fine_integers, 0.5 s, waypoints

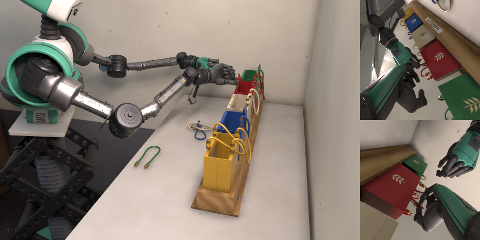R 747 4 205, 94 -31 -11, 31 95 -3, 0, tips 19 35 107, 19 56 108, 6 45 63, -10 43 56, -22 42 50. L 727 146 204, 98 -18 -5, 18 98 -7, 10, tips 17 -29 107, 17 -65 108, 6 -43 74, -10 -40 66, -21 -39 60. Base. Camera 344 -1263 641, 11 90 -42, 99 -13 -1
74699,444,20464,2431,16732,-2613,8,1909,3539,10734,1945,5591,10789,647,4502,6287,-982,4322,5579,-2196,4220,5049,72731,14568,20350,924,16239,-1912,1039,1727,-2878,10671,1746,-6497,10791,626,-4337,7427,-958,-4049,6583,-2118,-3885,5970,0,0,0

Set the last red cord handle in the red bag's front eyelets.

74898,418,20264,2423,16783,-2641,32,2102,4738,10136,2152,4118,9686,649,4427,6308,-997,4303,5568,-2161,4222,5040,72898,14540,20214,948,16252,-1936,1026,1718,-2887,10676,1743,-6479,10781,623,-4351,7454,-962,-4015,6551,-2063,-3896,5924,3,15,3
